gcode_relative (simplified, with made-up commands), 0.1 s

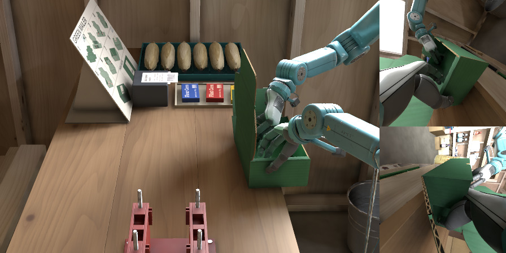R 495 -101 24, 73 6 -68, -6 100 1, 0, tips 12 39 122, 21 52 125, 4 51 124. L 471 96 63, 49 0 -87, -7 100 -4, 42, tips 16 -21 124, 21 -73 124, 4 -82 125. Base. Camera 668 1201 772, -1 -88 -48, -100 0 0

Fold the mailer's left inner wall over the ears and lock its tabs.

T2 G91 G1 X1.5 Y1.2 Z-3.1 A2.3 B-2.4 C0.0 S32.6
T2 M100 (thumb) -0.8 1.6 -0.7
T2 M100 (middle) 0.0 3.1 -0.5
